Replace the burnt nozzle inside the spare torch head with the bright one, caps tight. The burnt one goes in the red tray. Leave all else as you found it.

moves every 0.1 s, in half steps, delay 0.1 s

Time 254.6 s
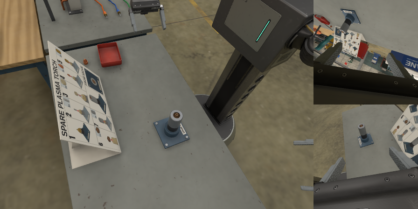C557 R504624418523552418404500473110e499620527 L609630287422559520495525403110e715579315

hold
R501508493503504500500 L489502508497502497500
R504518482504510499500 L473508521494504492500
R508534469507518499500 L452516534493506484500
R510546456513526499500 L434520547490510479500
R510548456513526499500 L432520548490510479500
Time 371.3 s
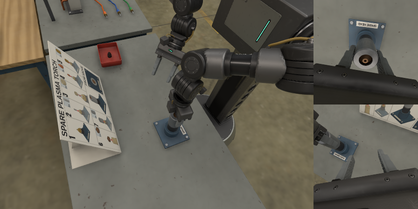C557 R516651380467578446415500553058e500579460 L531667342500600500506500400050e582568321

L500500500500608500500e500504497
L500500500500610500500
L500500500500610500500e500504497
L500500500500610500500
L500500500500610500500e500504497
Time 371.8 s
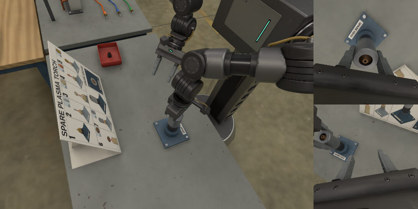C557 R516651380467578446415500553058e500579460 L531667341500600500419500442050e582568321

L500500500500608500500
L500500500500610500500
L500500500500610500500
L500502500500602500510
L500502500500564500500
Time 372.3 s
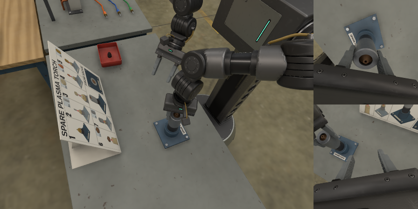C557 R516651380467577446415500553058e500579460 L531667341500600500408500538050e582565323

L500502500500524500500
hold
L500498500500492500500
L500498500500452500500
L500500500500412500500
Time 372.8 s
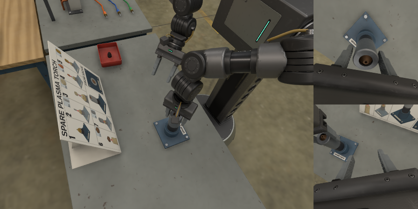C557 R516651380467578446415500553058e500579460 L531667341500600500416500554060e582565323

L500500500500392500500
L500500500500388500500
L500500500500388500500
L500500500500390500500e501516490
L500500500500390500500
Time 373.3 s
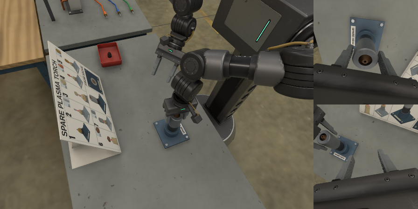C557 R516651380467578446415500553058e500579460 L531667341500600500411500454060e582571319

L500500500500388500500
L500500500500388500500
L500500500500390500500
L500500500500390500500
L501500501499388499500e499506499
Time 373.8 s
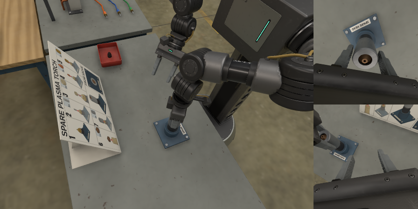C557 R516651380467578446415500553058e500579460 L531667341500600500495500400060e583578316

L501500501499388499500e499494504
L501498501500388500500
L500498500500388500500e500500500
L501500499500388500500e499498501
L500500500500390500500e499492504
